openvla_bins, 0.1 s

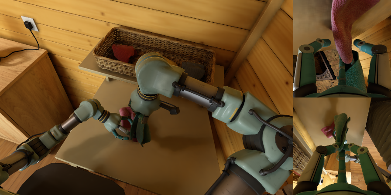R -16 57 598, -14 48 87, -79 47 -38, 4, tips 0 -9 147, 5 7 145, -11 6 147. L -76 179 863, 75 55 36, 30 -77 56, 66, tips 0 41 147, 36 -20 146, -36 -20 146. Base. Camera 874, 7 -61 -79

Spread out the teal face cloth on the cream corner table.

128 128 128 128 128 128 0 128 128 128 128 128 128 128 128 128 127 128 128 128 128 128 119 128 128 128 128 128 128 128 128 128 128 128 128
